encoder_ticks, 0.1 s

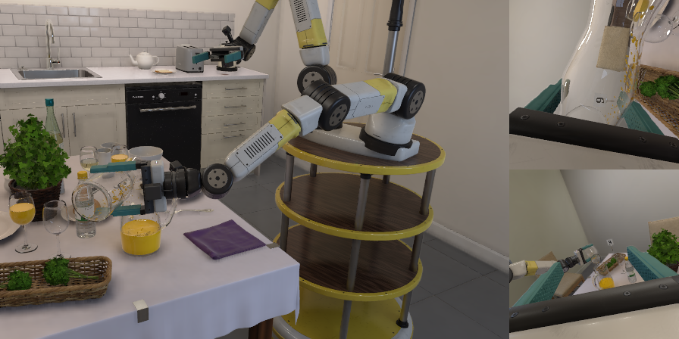R joints 70 4 -11 140 79 90 34, 380 -389 467, 94 32 -7, 31 -94 -11, 110. L joints -3 83 10 42 117 35 -60, 985 -107 241, 78 -62 -7, -3 8 -100, 88. Camera 1508 781 656, -72 -61 -33, -66 75 6
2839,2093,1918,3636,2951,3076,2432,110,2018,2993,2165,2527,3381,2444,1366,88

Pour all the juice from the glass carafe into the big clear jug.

2839,2093,1918,3636,2951,3076,2432,110,2031,2982,2187,2567,3398,2398,1452,78
